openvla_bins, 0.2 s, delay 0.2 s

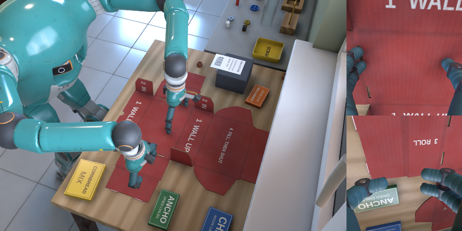R -84 162 1066, 11 49 87, 35 -84 42, 44, tips 0 -31 130, 12 30 130, -12 30 130. L 9 1 1261, 1 63 77, -38 72 -58, 117, tips 0 66 146, 12 -68 146, -12 -67 146. Base. Camera 1000, 0 -63 -78

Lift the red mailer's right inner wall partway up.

118 144 140 125 125 130 89 128 128 128 128 128 128 128 128 128 128 128 128 128 128 128 230 128 128 128 128 128 128 128 128 128 128 128 128
